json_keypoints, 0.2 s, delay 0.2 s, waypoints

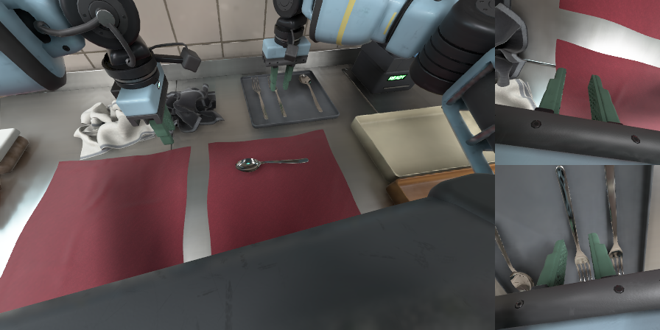R 653 -233 58, 0 1 -100, 5 100 1, 29. L 490 81 104, 0 0 -100, -99 10 0, 30. Base. Head -14 57. Camera 192 -17 387, 52 -13 -84, -25 -97 0
{"right": {"points": [652.2, -234.4, 177.5, 651.3, -257.9, 57.3, 653.9, -209.0, 57.7]}, "left": {"points": [490.9, 81.3, 224.3, 465.5, 83.7, 104.4, 515.4, 78.5, 104.3]}, "base": [0.0, 0.0, 0.000], "head": [-0.248, 0.999]}

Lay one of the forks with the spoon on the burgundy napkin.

{"right": {"points": [655.8, -235.3, 167.5, 655.3, -258.8, 47.3, 657.7, -210.0, 47.7]}, "left": {"points": [491.4, 82.3, 224.2, 466.0, 84.6, 104.3, 515.9, 79.4, 104.1]}}
